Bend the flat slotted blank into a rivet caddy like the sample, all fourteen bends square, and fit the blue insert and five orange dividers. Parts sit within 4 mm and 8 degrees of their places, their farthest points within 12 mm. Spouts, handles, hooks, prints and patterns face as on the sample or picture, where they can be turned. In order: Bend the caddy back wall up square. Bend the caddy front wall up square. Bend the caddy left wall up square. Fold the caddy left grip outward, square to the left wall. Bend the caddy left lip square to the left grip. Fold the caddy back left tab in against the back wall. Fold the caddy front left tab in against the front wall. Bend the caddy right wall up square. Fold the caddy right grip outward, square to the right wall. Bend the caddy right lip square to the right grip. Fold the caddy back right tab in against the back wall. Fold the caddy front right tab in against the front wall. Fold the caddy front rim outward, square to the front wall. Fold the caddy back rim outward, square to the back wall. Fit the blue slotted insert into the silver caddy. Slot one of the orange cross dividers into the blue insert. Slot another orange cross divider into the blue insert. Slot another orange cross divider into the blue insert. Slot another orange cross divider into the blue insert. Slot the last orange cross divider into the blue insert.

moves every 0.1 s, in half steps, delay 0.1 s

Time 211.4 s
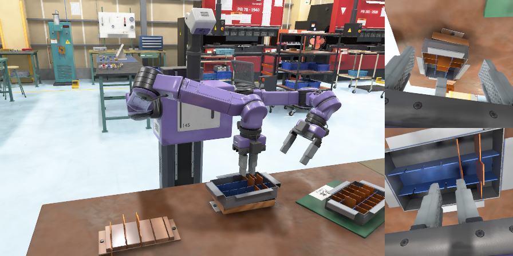C519 R545613468500600499593500536024e464542486 L589606487450584479537499407094e633572580

R388506437503504501500e404508482
R384506434501506502500e404508488
R385506435e408510493
R384506434500504500500e410512499
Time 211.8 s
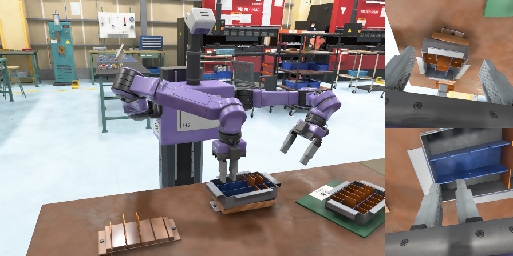C519 R525614456501600500594499534024e444543483 L589606487450584479537499407094e633572580

R385504435500504500500e413516502
R384504434500504500500e417518505
R385504435501504502500e424520507
R385506435501504502500e429522509
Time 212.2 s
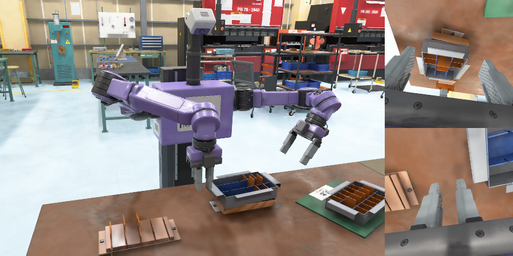C519 R505615445501600500595499532024e430546483 L589606487450584479537499407094e633572580

R387506435501504502500e434524511
R395506438498504501500e442524510
R408504446498504501500
R431504461
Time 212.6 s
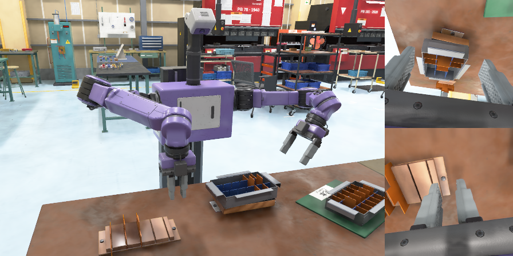C519 R487616434501600500596499529024e419550485 L589606487450584479537499407094e633572580

hold
hold
hold
R500500500
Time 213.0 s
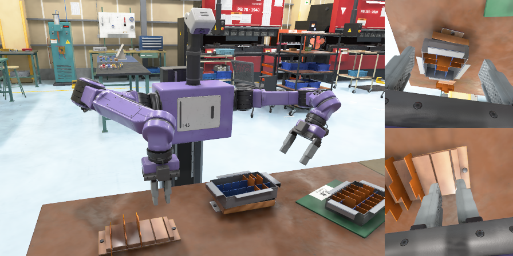C519 R480616431501600500596500529024e417551486 L589606487450584479537499407094e633572580

hold
R495500498
R474502488
R448506474
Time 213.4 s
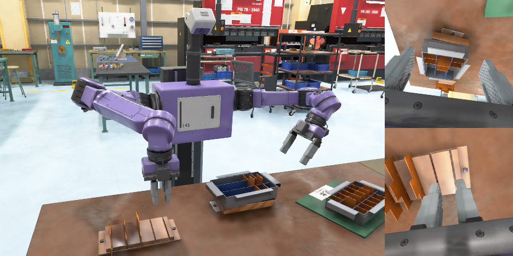C519 R480616431500600500596500529024e417551486 L589606487450584479537499407094e633572580

R428512467
R423522464501500502500e470526506
R438542471
R459560481
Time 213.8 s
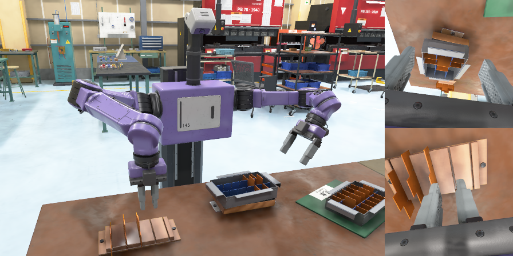C519 R468618425500600500596500529024e412555487 L589606487450584479537499407094e633572580

R479568490
R492560496500500500500
R498538501
hold
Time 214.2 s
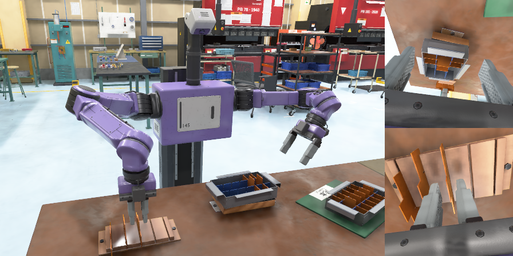C519 R465629423500600500596500529024e412559486 L589606487450584479537499407094e633572580

hold
R500500500500500500476
hold
hold
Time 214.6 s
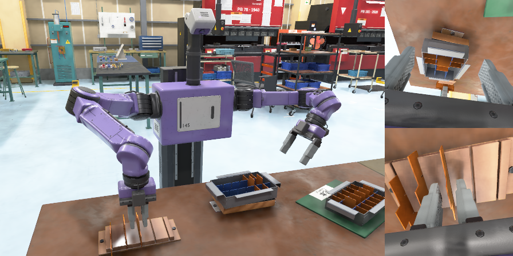C519 R465630424500600500596500529012e411559486 L589606487450584479537499407094e633572580

hold
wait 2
R500472500
R500440500
R503404501e498470511
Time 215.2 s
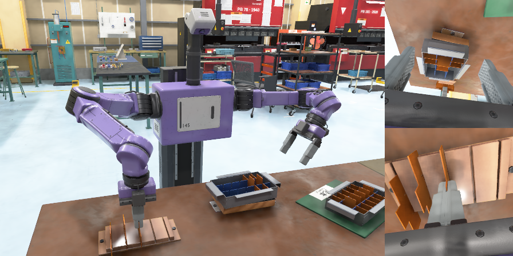C519 R465628423500600500596500529001e411557487 L589606487450584479537499407094e633572580

R506388506e502468510
R524400515e509466507
R548424525500498500500
R575458543
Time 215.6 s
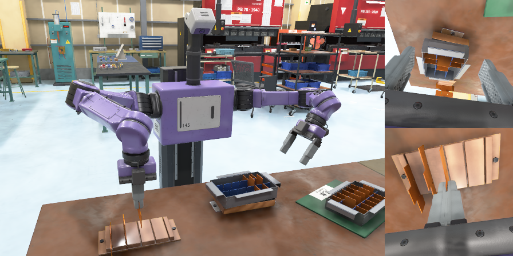C519 R466613424500600500596500529001e412553488 L589606487450584479537499407094e633572580

R597480556500496500500
R611494566e547474489
R618498568500496500500e555478486
R621500569502496499500e563478486
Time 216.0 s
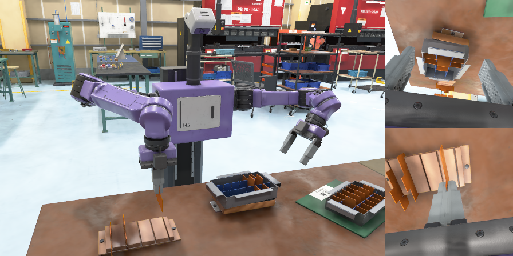C519 R483607434500600500595500530001e420547487 L589606487450584479537499407094e633572580

R622500571502496499500e570476487
R622500573502496499500e575476490
R622500571500496500500e580478492
R622500571e585482495
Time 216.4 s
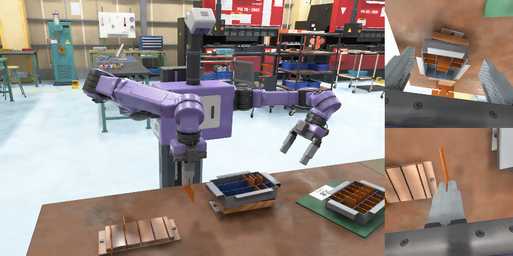C519 R504607446499600500595501533001e432542485 L589606487450584479537499407094e633572580

R623500570499496498500e590484497
R623500570e594488502
R621500569501496497500e598490505
R613500565502496499500e595494510
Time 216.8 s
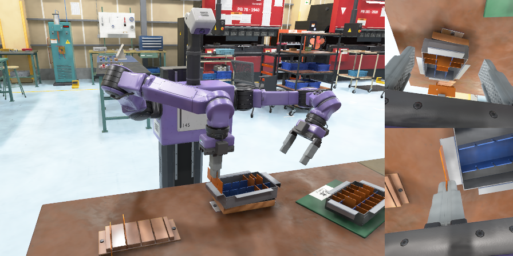C519 R522607456499600500594501534001e444540485 L589606487450584479537499407094e633572580

R602502559500496500500e587500511
R584514550
R563524539499498498500
R538522522
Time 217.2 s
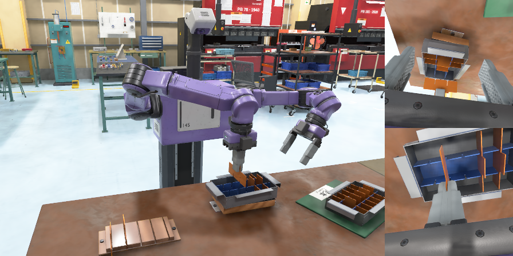C519 R541609467499600500593501536001e462540487 L589606487450584479537499407094e633572580

hold
hold
hold
hold
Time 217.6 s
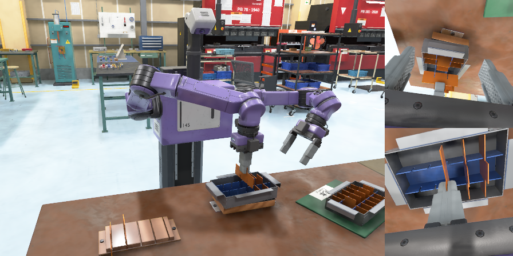C519 R545611469500600500593500537001e464541487 L589606487450584479537499407094e633572580

R500506500
R501512502
R499520503
R498522501
